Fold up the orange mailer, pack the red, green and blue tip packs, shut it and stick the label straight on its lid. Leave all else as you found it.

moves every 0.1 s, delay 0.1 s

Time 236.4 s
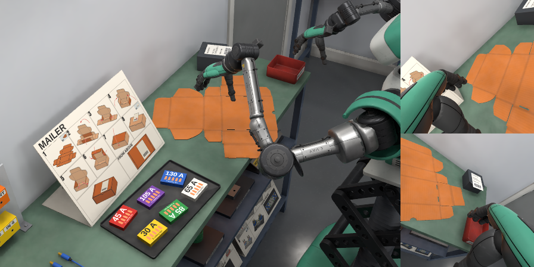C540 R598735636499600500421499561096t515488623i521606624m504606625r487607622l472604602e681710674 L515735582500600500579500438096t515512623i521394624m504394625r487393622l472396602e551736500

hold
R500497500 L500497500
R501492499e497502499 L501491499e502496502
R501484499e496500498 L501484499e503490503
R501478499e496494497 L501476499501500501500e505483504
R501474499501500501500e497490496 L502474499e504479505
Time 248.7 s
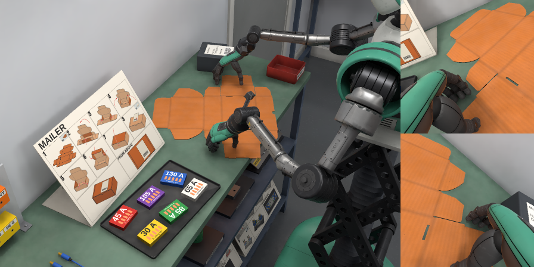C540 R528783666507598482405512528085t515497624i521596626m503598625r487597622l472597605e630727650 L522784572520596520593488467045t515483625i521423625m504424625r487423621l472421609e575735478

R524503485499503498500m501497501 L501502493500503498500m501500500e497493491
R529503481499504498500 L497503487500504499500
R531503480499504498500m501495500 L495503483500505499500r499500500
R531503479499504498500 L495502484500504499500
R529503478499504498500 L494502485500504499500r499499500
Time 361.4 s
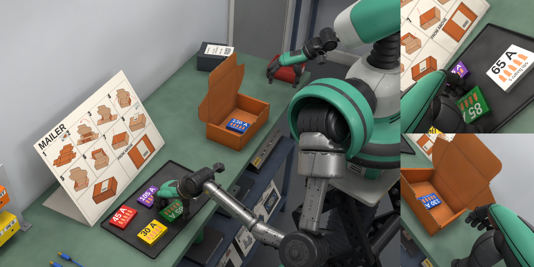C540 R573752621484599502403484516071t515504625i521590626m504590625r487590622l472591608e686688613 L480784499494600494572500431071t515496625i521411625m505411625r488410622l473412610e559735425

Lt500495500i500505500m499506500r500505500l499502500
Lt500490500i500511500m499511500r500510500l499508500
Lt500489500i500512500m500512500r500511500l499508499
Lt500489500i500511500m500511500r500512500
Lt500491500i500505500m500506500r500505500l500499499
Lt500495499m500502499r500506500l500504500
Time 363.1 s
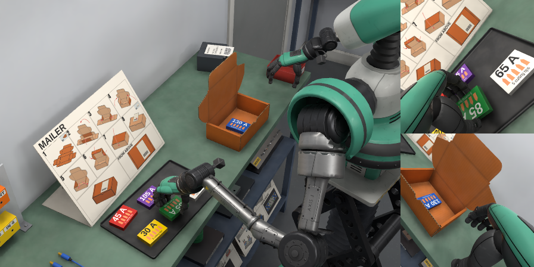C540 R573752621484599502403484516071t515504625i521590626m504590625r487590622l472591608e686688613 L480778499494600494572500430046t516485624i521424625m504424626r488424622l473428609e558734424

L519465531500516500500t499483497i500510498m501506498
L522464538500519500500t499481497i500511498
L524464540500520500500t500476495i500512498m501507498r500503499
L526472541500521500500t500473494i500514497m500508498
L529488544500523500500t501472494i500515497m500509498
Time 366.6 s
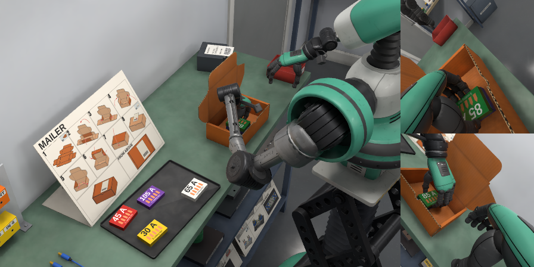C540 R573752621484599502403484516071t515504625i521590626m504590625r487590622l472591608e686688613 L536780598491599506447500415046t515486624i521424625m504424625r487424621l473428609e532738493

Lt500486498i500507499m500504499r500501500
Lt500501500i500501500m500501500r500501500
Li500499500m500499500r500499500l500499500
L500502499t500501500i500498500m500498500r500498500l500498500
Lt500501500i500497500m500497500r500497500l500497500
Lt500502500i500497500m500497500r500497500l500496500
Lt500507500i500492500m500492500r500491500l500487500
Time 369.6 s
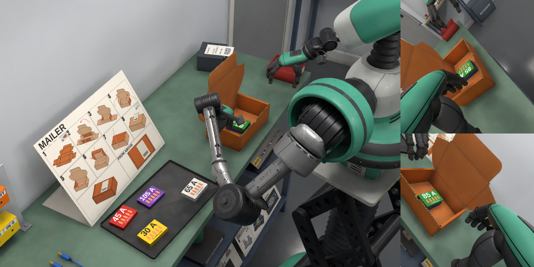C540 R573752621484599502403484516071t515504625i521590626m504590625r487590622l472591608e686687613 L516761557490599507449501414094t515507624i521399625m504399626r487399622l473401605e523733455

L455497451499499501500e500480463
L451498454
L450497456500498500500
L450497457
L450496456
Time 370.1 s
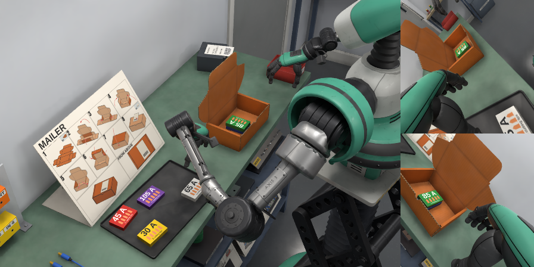C540 R573752621484599502403484516071t515504625i521590626m504590625r487590622l472591608e686687613 L494760533489599506451500413094t515507624i521399625m504399626r487399622l473401605e523723437

L450496456499499501500
L450497457500498501500
L451499457
L452505458
L453514459499499501500
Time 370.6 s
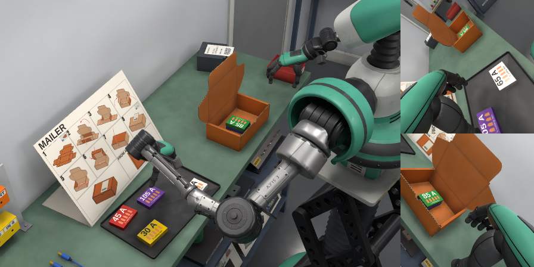C540 R573752621484599502403484516071t515504625i521590626m504590625r487590622l472591608e686687613 L469759511488599507453501412094t515507624i521399625m504399626r487399622l473401605e521717433

L454523460499498501500
L454526460
L464521468
L481511483499499501500
hold
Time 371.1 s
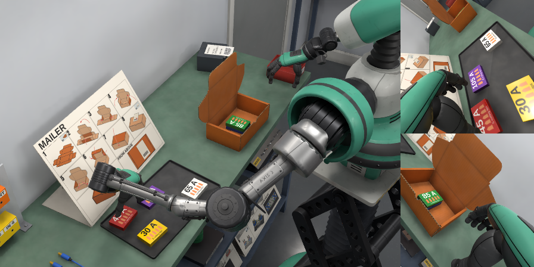C540 R573752621484599502403484516071t515504625i521590626m504590625r487590622l472591608e686687613 L447768492488599507454501411094t515507624i521399625m504399626r487399622l473401605e515715440

hold
hold
L500514504500501500500t500497500i500503500m500502500r500503500l499500500
L499528507500502500500t500496501i500502501m501500500
L499532507500502500500t500486502i500507501m500503500
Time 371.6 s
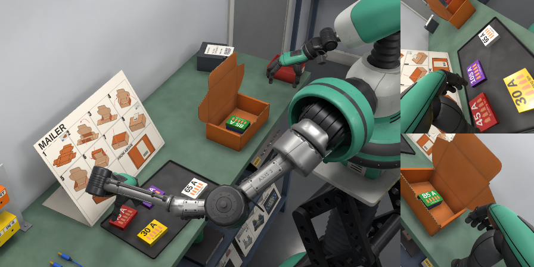C540 R573752621484599502403484516071t515504625i521590626m504590625r487590622l472591608e686687613 L446769490487599506455500411093t515507624i521399625m504399626r487399622l473401605e515716441

L499524504t500499500i500501500m500499500l500499499
L500518501t500491501i500504500m500503500
L500515500t500506499i500497499m500502500
L500509500t500497500i500501500m500502500
L501505500r500504500l499500500
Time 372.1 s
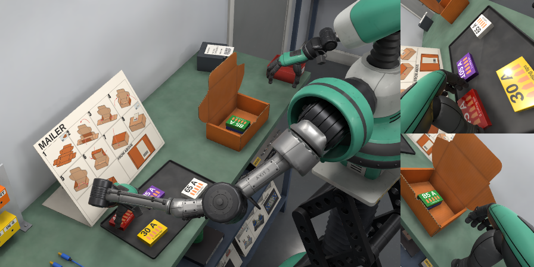C540 R573752621484599502403484516071t515504625i521590626m504590625r487590622l472591608e686687613 L445782493487599507453500412081t515499626i521404626m504402626r487401622l473405607e514719447

Lt500494501m500501500r500505500
Lt500506499i500498500m500500499r500499500l499496498
Lr500497500
Li500498499m500499500
Lt500498499i500504499m500506500r500508500l500506502
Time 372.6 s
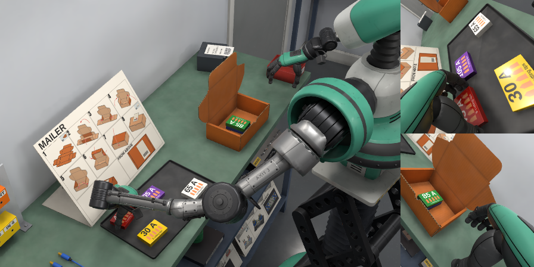C540 R573752621484599502403484516071t515504625i521590626m504590625r487590622l472591608e686687613 L446784493487599507453500412084t515502625i521403626m504403625r487403622l473406607e514720447

Lt500490500i500510500m500511501r500512500
Lt500489500i500511500m500512500r500511500l500506502
Lt500497500i500502500m500501500r500504500l499498500
Lt501484500i500507500m500502499r500501500l499497499
Lt502467497i500514500m500506499
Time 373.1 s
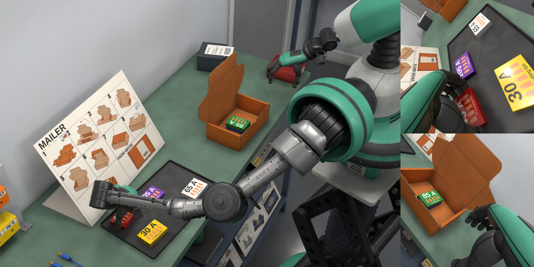C540 R573752621484599502403484516071t515504625i521590626m504590625r487590622l472591608e686687613 L446784493487599507453500412072t515498624i521411626m504411625r487413622l474414610e514720447

Lt502457493i500521499m500511499
Lt502460494i499522499m500512499
Lt502459492i499526498m500516499r500505500l500503500
Lm500516498
hold
Lr501506500
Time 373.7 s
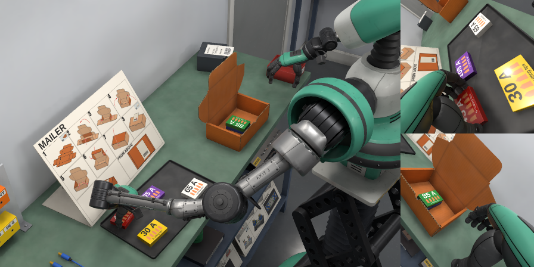C540 R573752621484599502403484516071t515504625i521590626m504590625r487590622l472591608e686687613 L446783493487599507453500412069t515493625i521410625m504410625r487415621l473415609e514720447

L500494500
L500483500t502461492i500525498
L504473504
L512469510t500462493i500524498m501514498
L523470519t500463493i500523498r500504500
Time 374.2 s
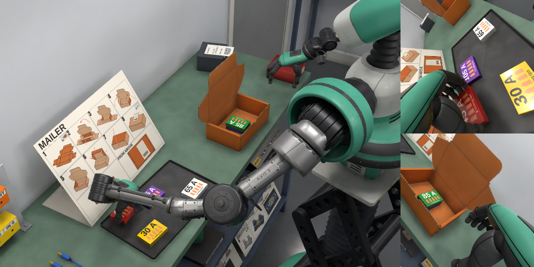C540 R573752621484599502403484516071t515504625i521590626m504590625r487590622l472591608e686687613 L446777494487599506453500412069t516494625i521410625m504410625r488416622l473415609e515719445

L533471527500500499500t500465495i500522499m500513499
L540472533t500467495i500520499m500512499
L542472534t500468495e508497484
L542474535
L542477535500501499500i499519499
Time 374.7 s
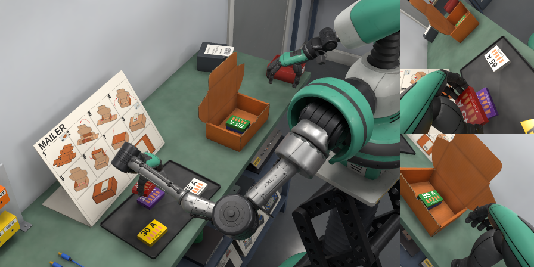C540 R573752621484599502403484516071t515504625i521590626m504590625r487590622l472591608e686687613 L462764506487599506453499412069t516494625i521410625m504410625r488416622l473415609e520718435

L543485536t500469496m500511499
L544495536500501499500
L546503538501501499500t499470496i500518499
L547505538
L547504538501501499500
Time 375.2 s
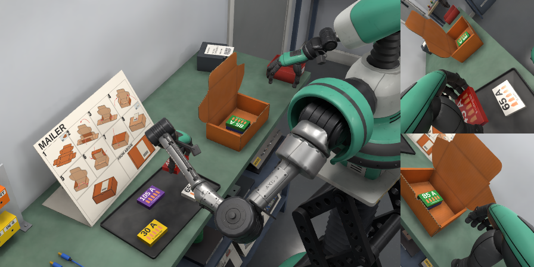C540 R573752621484599502403484516071t515504625i521590626m504590625r487590622l472591608e686687613 L486758526488599506452499412069t515495625i521411625m504411625r487416622l473415609e522720434

L546504538500501499500m501510499r500503499
L546505538500502499500
L546505538t500471497i500517500
L537503530
L520501516
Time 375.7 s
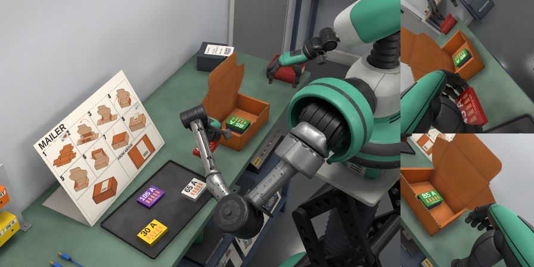C540 R573752621484599502403484516071t515504625i521590626m504590625r487590622l472591608e686687613 L509761545490599505450499413069t515495624i521411625m504411625r488416621l473415609e522727443

hold
Lt501468496i499518499m500511499
Lt501466496i499519499
Lt502466495
hold
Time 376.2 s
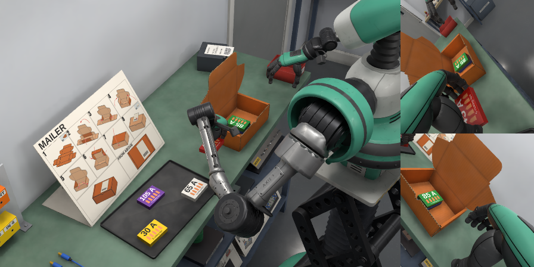C540 R573752621484599502403484516071t515504625i521590626m504590625r487590622l472591608e686687613 L512761547490599506450500413069t515495624i521411626m504411626r487416621l473415609e523729446

L506500511500501500500r500504500
L516501531
L523501548500501501500
L526501555500501501500
L526501555501501501500t501468496
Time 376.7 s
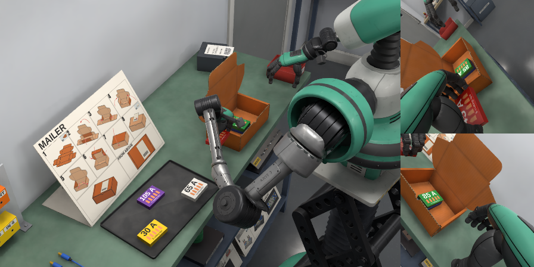C540 R573752621484599502403484516071t515504625i521590626m504590625r487590622l472591608e686687613 L517761557490599506449500414069t515495624i521411626m504411626r487416621l473415609e522733456

L527502554
L527502553501501501500
L527501554501501501500
L524503551
L521508545501501501500
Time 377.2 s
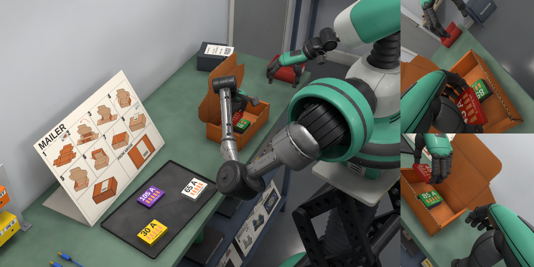C540 R573752621484599502403484516071t515504625i521590626m504590625r487590622l472591608e686687613 L530763584489599506447499415069t515495624i521411626m504411626r487416621l473415609e525736482

L515518532
L508528516
L502531503
L499526498
L499516498
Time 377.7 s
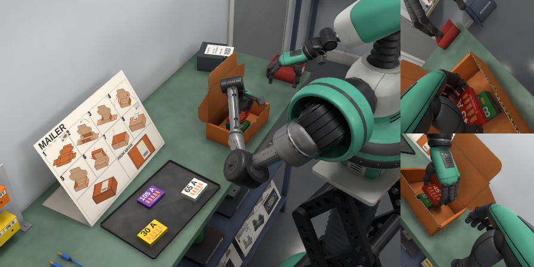C540 R573752621484599502403484516071t515504625i521590626m504590625r487590622l472591608e686687613 L537773598488599507447499415069t515495624i521411626m504411626r487416621l473415609e530737493

L500507499501500500500
hold
L499504500
Lt499468496i500518499
hold
Lt499476498i500514500m500508499r500502500
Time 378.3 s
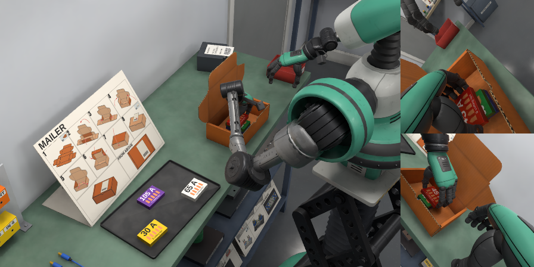C540 R573752621484599502403484516071t515504625i521590626m504590625r487590622l472591608e686687613 L536775598488599508447501415069t515495624i521411626m504411626r487417621l473415609e531738492

Lt500492500i500505500m500503500r500501500
Lt500501500i500499500m500499500r500499500
Lt500501500i500498500m500498500r500498500l500498500
Lt500501500i500498500m500498500r500497500l500499500
Lt500501500i500498500m500497500r500496500l500497500
L500502499t500506500i500494500m500495500r500492500l500494499
Lt500508500i500492500m500492500r500486500l500489496
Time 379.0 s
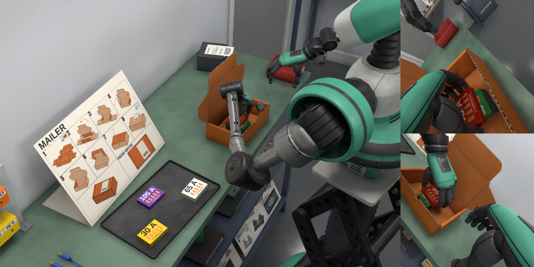C540 R573752621484599502403484516071t515504625i521590626m504590625r487590622l472591608e686687613 L536776598488599508447500415076t515498624i521408625m504408626r487414621l473412609e531738492

Li500494500m500494500r500487500l500490496
Lt500503500i500498500r500491500
Lr500498501
hold
L500497500t500499500
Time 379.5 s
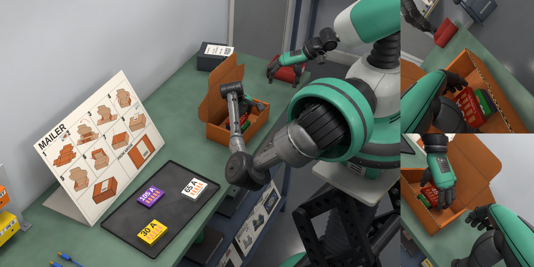C540 R573752621484599502403484516071t515504625i521590626m504590625r487590622l472591608e686687613 L536777598488599507447500415090t515506624i521401626m504401626r487399621l473401605e531738492

L500482500
L499466499
L496461491501498500500
L491468480501495499500e493500485
L482480463501491498500e494506465
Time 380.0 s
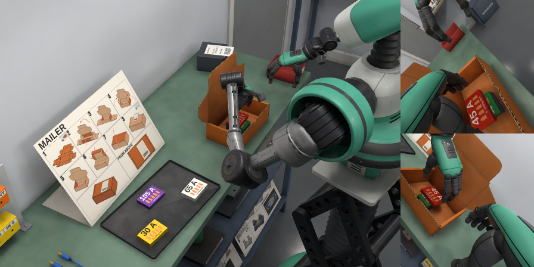C540 R573752621484599502403484516071t515504625i521590626m504590625r487590622l472591608e686687613 L536766597488599508447500415089t515505624i521401626m504401626r487400622l473401605e529736492

L476489450502488497500
L472495442502486496500
L472496441503485496500
L472496441503485496500
L472496441502486496500
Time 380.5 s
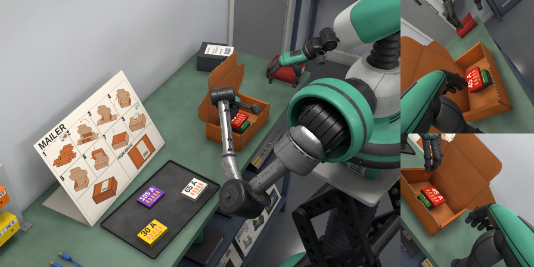C540 R573752621484599502403484516071t515504625i521590626m504590625r487590622l472591608e686687613 L523760570491599511468507405089t515505624i521401626m504401626r487400622l473401605e526738467

L472495442502486497500e509486438
L473496446502487497500e512484444
L483498464501491498500
L492499485
hold
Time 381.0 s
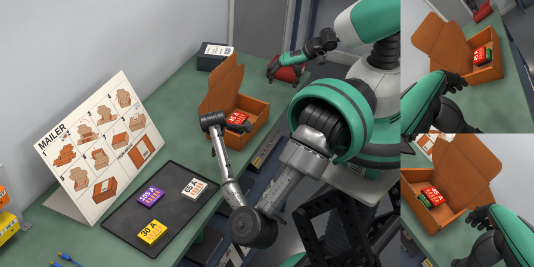C540 R573752621484599502403484516071t515504625i521590626m504590625r487590622l472591608e686688613 L512758547494599513488512401089t515505624i521401626m504401626r487400622l473401605e531732439

hold
L500501500
hold
hold
hold
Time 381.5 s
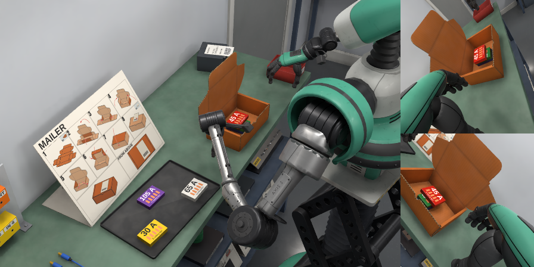C540 R573752621484599502403484516071t515504625i521590626m504590625r487590622l472591608e686688613 L512758547494599512488512401089t515505624i521401626m504401626r487400622l473401605e531732439

B500500501
B502492507
B505479519
B509464533
B512454543
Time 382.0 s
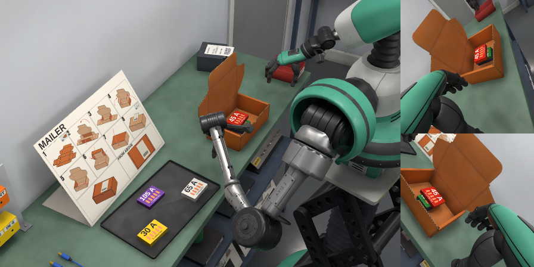C540 R572752622484599502402484513071t515504625i521590626m504590625r487590622l472591608e686688618 L512758546494599513491512401089t515505624i521401626m504401626r487400622l473401605e534732440

B514447549
B514447549
B512453544
B509464534
B505479520
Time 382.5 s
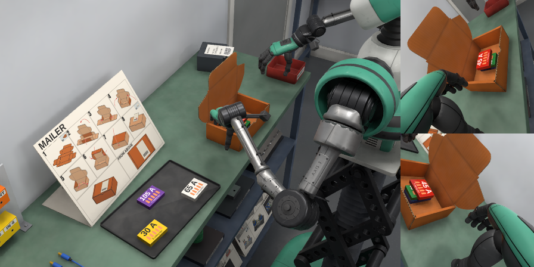C540 R567753640484599498401484497071t515504625i521590626m504590625r487590622l472591608e680688650 L521758555491599511507511401089t515505624i521401626m504401626r487400622l473401605e557732451

hold
hold
hold
hold
hold
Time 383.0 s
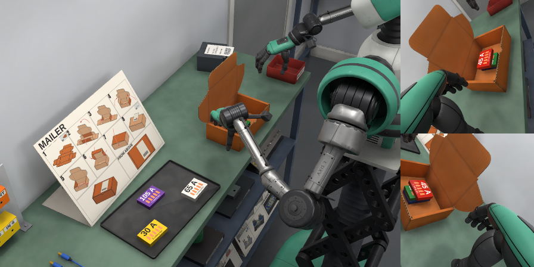C540 R565752640484599499401484495071t515504625i521590626m504590625r487590622l472591608e677688657 L521758554491599511510512401089t515505624i521401626m504401626r487400622l473401605e562732453

hold
hold
hold
hold
hold
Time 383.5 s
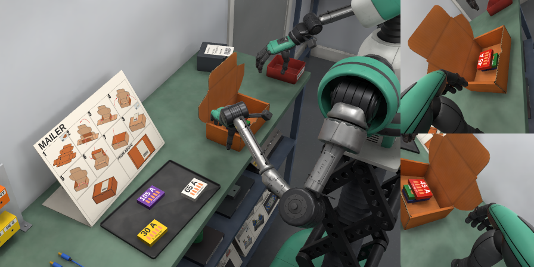C540 R565752641484599498401484495071t515504625i521590626m504590625r487590622l472591608e677688657 L521758555491599511509512401089t515505624i521401626m504401626r487400622l473401605e562732453

hold
hold
Re502505499
Re503509498
Re503512497
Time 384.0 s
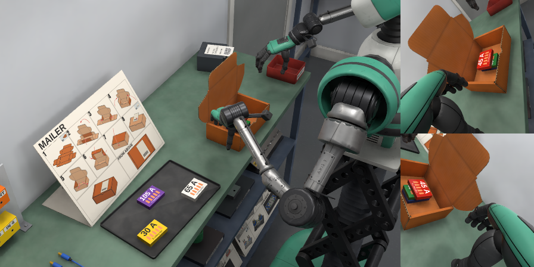C540 R565752641484599498401484495071t515504625i521590626m504590625r487590622l472591608e678688657 L521758555491599511509512401089t515505624i521401626m504401626r487400622l473401605e562732453

hold
R500500500e502511497
Re502512497
Re503514496
Re503514496
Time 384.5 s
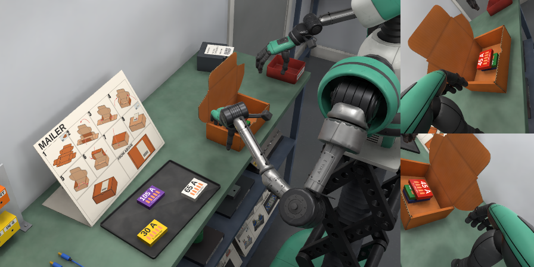C540 R565752641484599498401484495071t515504625i521590626m504590625r487590622l472591608e679694655 L521758555491599511509512401089t515505624i521401626m504401626r487400622l473401605e562732453

Re503516495
Re503520493
R499499499e502522492
Re502528489
Re501534486
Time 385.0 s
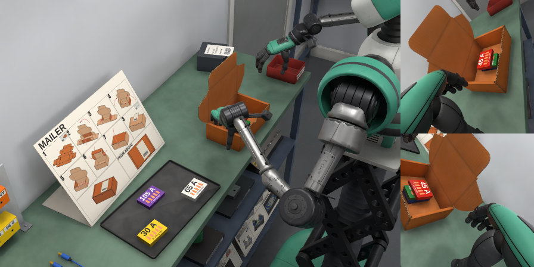C540 R565752641484599498401484495071t515504625i521590626m504590625r487590622l472591608e680702652 L521758555491599511509512401089t515505624i521401626m504401626r487400622l473401605e562732453

Re500538482
Re498541478
R499499500e494542474
Re491543471
Re488542468
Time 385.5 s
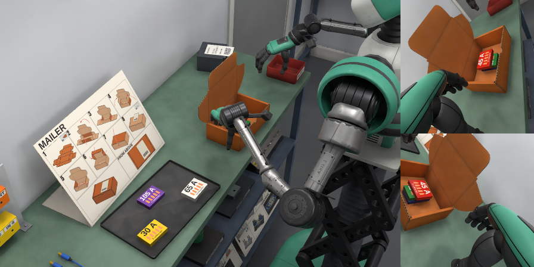C540 R565752641484599498401484495071t515504625i521590626m504590625r487590622l472591608e680721643 L521758555491599511509512401089t515505624i521401626m504401626r487400622l473401605e562732453

Re484541466
Re484533469
R500499499
R500499500501499500500
hold
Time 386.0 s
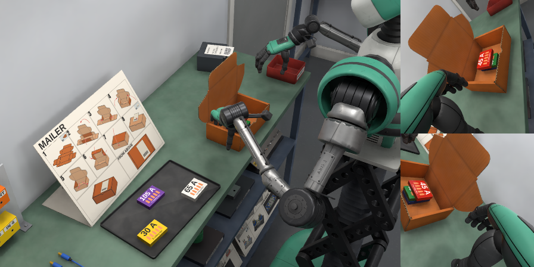C540 R565752641484599498401484495071t515504625i521590626m504590625r487590622l472591608e674738628 L521758555491599511509512401089t515505624i521401626m504401626r487400622l473401605e562732453

hold
hold
R498498498503488501500t500502500i500498500m500497500r500497500l500497501e497498506 L498497501500510502500t500497500i500502500m500502500r500502500l500502501
R497496496505475502500t500504500i500496500m500495500r500495500l500495501 L496494503500521504500t500491500i500508500m500508500r500507500l500507503
R496496495507468503500i500496500m500495500 L494492504500527506500t500488500i500511500m500511500r500511500l500510504
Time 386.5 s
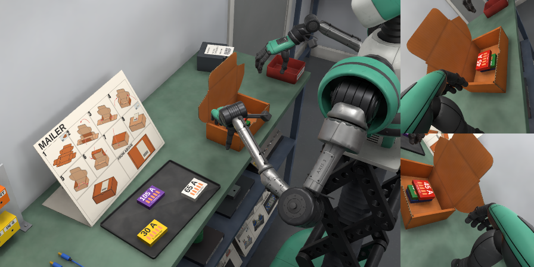C540 R565752640483599500403483484069t515504625i521589626m504588625r487589622l472590609e673737629 L521757555490599512501512401086t515503624i521402626m504402626r487401622l473401605e561731453

R495496496507468503500t500504500i500496500m500496500r500496500l500497500 L495493504500527506500t500488500i500511500m500511500r500511500l500510503
R495496496507468503500t500500499i500501500m499500500 L495493503500527506500t500495500i500504500m500505500r500509500l500507502
R496496496507468503500t500508500i500496500m500498500 L495493503500527505500t499496500i500504500m500505500r500504500
R496496495507468503500t500501500i500498500m500499500 L495492504500527505500t500498500i500501500m500501500r500503500
R496496495507468503500t500507500i500496500m500498500 L495492504500527505500t500487500i500506500m500503500l500501500
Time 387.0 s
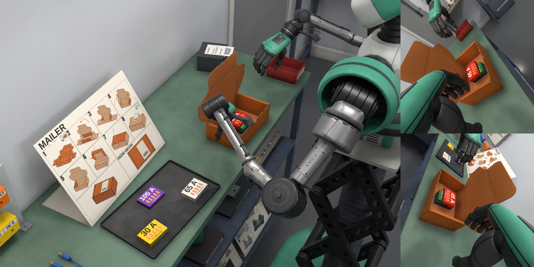C540 R562750638478598502427485433059t515511624i521584626m504584625r487584622l472586609e667732638 L518754558487598517455509411062t515491624i521414626m504414626r487415622l473413609e551728458

R496496496507467503500t500499500i500500499m500499500 L495493504500527506500t500499500i500499500m500501500
R496496496507467503500i500501500m500501500 L495493504500527506500t500491499i500505499m500504499
R496496496507468502500i500501500m500501500 L495493503500527506500t500506500i500499500m500501500
R496496495507468502500 L495492503500526505500
R496496496508468503500t500499500 L495493503500526505500t500506500i500499500
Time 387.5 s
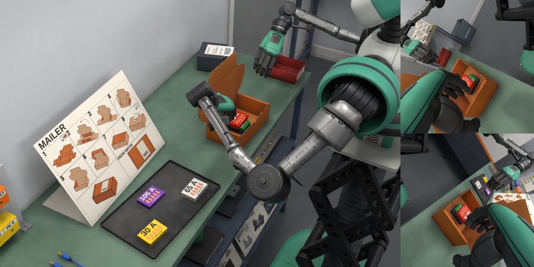C540 R560748636473596501469492405057t515511624i521584625m504584625r487584622l472586609e654728643 L516751559486596523421503438051t515484624i521418625m504418625r487416622l473414609e543726468

R495496496507469503500 L494493504500526506500
R492497498507471502500e472486507 L492494507500525505500
R486498500506475502500e473479510 L489495511499521504500
R474501506504485501500e469478507 L481500520499512503500
R466504510e465484500 L475503526
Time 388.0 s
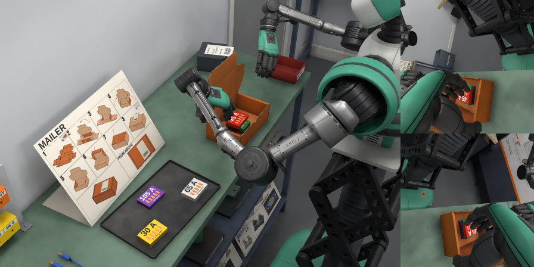C540 R556747634470595498521504402058t515511624i521583625m504584625r487584622l472586609e640722647 L512748563489595528403496477058t515490624i521417625m504417626r487416622l473414609e536722481

R474504508 L481503520
L492501509
R499499500
L502499499
hold
